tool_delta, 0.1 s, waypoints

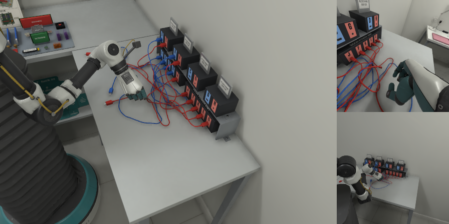R -65 752 761, 30 92 24, 49 7 -87, 9, tips 18 30 106, 18 64 108, 7 43 74, -10 40 66, -22 39 59. Base. Camera 825, 4 75 66, 100 -6 0

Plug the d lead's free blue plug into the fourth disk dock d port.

R500500500501499499501t500499501i500500500m500500500r500499500l501500500 B451500614
